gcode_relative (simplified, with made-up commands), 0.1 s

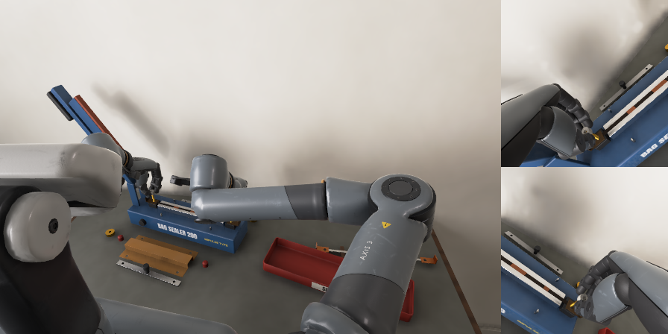R 542 8 129, 4 0 -100, 99 -15 4, 9, tips 17 35 123, 25 59 125, 6 62 124, -13 41 61. L 581 257 125, 5 3 -100, -97 22 -4, 8, tips 17 -34 124, 25 -59 125, 6 -60 124, -13 -41 61. Camera -59 -194 673, 82 19 -55, 22 -98 -2

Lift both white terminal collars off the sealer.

T1 G91 G1 X7.6 Y6.8 Z10.7 A0.0 B0.0 C1.8 S0.0
T2 G91 G1 X-6.5 Y2.2 Z9.6 A-0.2 B0.2 C1.2 S0.0
